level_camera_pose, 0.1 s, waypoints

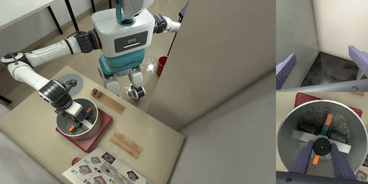R -255 657 213, 0 100 0, 91 0 -42, 42. L 467 490 566, -7 52 -85, -100 -6 5, 128. Base. Camera 1627, 7 87 49, 100 -8 0
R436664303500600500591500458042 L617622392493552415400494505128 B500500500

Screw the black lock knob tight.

R437664304500600501547501412035 L617623392
